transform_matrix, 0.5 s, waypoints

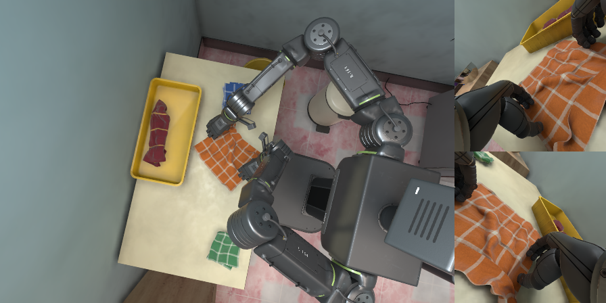R 510 -144 22, 0 0 -100, 63 77 0, 34, tips 13 16 105, 18 63 105, 4 62 105, -10 63 102, -23 65 91. L 371 -41 23, 0 0 -100, -67 -75 0, 34, tips 13 -16 104, 18 -62 105, 3 -63 105, -11 -63 102, -23 -65 92. Base. Camera 443 -5 995, 2 -7 -100, -96 -27 0
right matrix: -0.773 0.635 -0.002 0.510 0.635 0.773 0.001 -0.144 0.002 0.000 -1.000 0.022; gripper: 0.034; thumb: 0.013 0.016 0.105; index: 0.018 0.063 0.105; middle: 0.004 0.062 0.105; ring: -0.010 0.063 0.102; little: -0.023 0.065 0.091
left matrix: 0.746 -0.666 -0.005 0.371 -0.666 -0.746 0.000 -0.041 -0.004 0.003 -1.000 0.023; gripper: 0.034; thumb: 0.013 -0.016 0.104; index: 0.018 -0.062 0.105; middle: 0.003 -0.063 0.105; ring: -0.011 -0.063 0.102; little: -0.023 -0.065 0.092
base: 0.000 0.000 0.000

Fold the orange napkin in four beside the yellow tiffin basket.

right matrix: -0.778 0.628 -0.005 0.510 0.628 0.779 0.000 -0.143 0.004 -0.003 -1.000 0.010
left matrix: 0.737 -0.676 -0.004 0.371 -0.676 -0.737 -0.003 -0.040 -0.001 0.004 -1.000 0.011; index: 0.018 -0.063 0.105
